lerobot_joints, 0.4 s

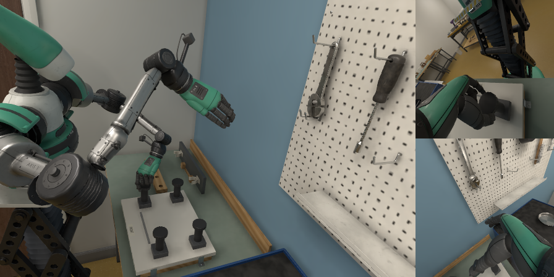R joints 95 46 -57 104 -114 86 -73, 535 -108 575, 34 66 -67, 82 -56 -13, 96, tips 15 -12 123, 21 106 124, 4 106 125, -13 107 122, -28 104 102. L joints 53 57 -76 104 104 -74 -89, 328 158 106, 1 -1 -100, 59 81 0, 32, tips 15 -14 124, 15 -77 125, 6 -45 63, -10 -42 56, -22 -42 51. Torso joints 448. Base. Camera 384 -870 852, 17 88 -44, 98 -13 11
{"right_j1.pos": 94.6, "right_j2.pos": 45.6, "right_j3.pos": -56.9, "right_j4.pos": 103.9, "right_j5.pos": -113.5, "right_j6.pos": 85.5, "right_j7.pos": -73.1, "right_grip.pos": 100, "right_thumb_x.pos": 14.9, "right_thumb_y.pos": -12.0, "right_thumb_z.pos": 123.1, "right_index_x.pos": 21.1, "right_index_y.pos": 105.7, "right_index_z.pos": 124.2, "right_middle_x.pos": 3.9, "right_middle_y.pos": 106.3, "right_middle_z.pos": 125.3, "right_ring_x.pos": -12.5, "right_ring_y.pos": 106.7, "right_ring_z.pos": 121.6, "right_little_x.pos": -28.1, "right_little_y.pos": 104.4, "right_little_z.pos": 102.2, "left_j1.pos": 52.9, "left_j2.pos": 56.6, "left_j3.pos": -75.7, "left_j4.pos": 103.6, "left_j5.pos": 104.4, "left_j6.pos": -73.5, "left_j7.pos": -89.0, "left_grip.pos": 33, "left_thumb_x.pos": 15.5, "left_thumb_y.pos": -14.3, "left_thumb_z.pos": 124.3, "left_index_x.pos": 14.6, "left_index_y.pos": -76.9, "left_index_z.pos": 125.3, "left_middle_x.pos": 6.3, "left_middle_y.pos": -44.9, "left_middle_z.pos": 62.8, "left_ring_x.pos": -10.0, "left_ring_y.pos": -42.2, "left_ring_z.pos": 56.0, "left_little_x.pos": -21.8, "left_little_y.pos": -41.9, "left_little_z.pos": 51.1, "t1.pos": 448.1, "forward.pos": 0.0, "left.pos": 0.0, "turn_left.pos": 0.0}

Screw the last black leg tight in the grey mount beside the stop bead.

{"right_j1.pos": 94.5, "right_j2.pos": 45.7, "right_j3.pos": -56.9, "right_j4.pos": 104.1, "right_j5.pos": -113.5, "right_j6.pos": 85.4, "right_j7.pos": -73.0, "right_grip.pos": 100, "right_thumb_x.pos": 14.9, "right_thumb_y.pos": -12.0, "right_thumb_z.pos": 123.1, "right_index_x.pos": 21.1, "right_index_y.pos": 105.6, "right_index_z.pos": 124.3, "right_middle_x.pos": 3.9, "right_middle_y.pos": 106.3, "right_middle_z.pos": 125.3, "right_ring_x.pos": -12.6, "right_ring_y.pos": 106.7, "right_ring_z.pos": 121.6, "right_little_x.pos": -28.1, "right_little_y.pos": 104.3, "right_little_z.pos": 102.2, "left_j1.pos": 61.4, "left_j2.pos": 42.2, "left_j3.pos": -84.2, "left_j4.pos": 94.7, "left_j5.pos": 99.2, "left_j6.pos": -98.6, "left_j7.pos": -123.5, "left_grip.pos": 17, "left_thumb_x.pos": 16.6, "left_thumb_y.pos": -36.0, "left_thumb_z.pos": 121.1, "left_index_x.pos": 17.1, "left_index_y.pos": -56.3, "left_index_z.pos": 121.2, "left_middle_x.pos": 6.4, "left_middle_y.pos": -44.4, "left_middle_z.pos": 63.2, "left_ring_x.pos": -10.0, "left_ring_y.pos": -43.1, "left_ring_z.pos": 55.6, "left_little_x.pos": -21.4, "left_little_y.pos": -41.9, "left_little_z.pos": 51.0, "t1.pos": 449.2, "forward.pos": -0.1, "left.pos": 0.1, "turn_left.pos": 0.0}
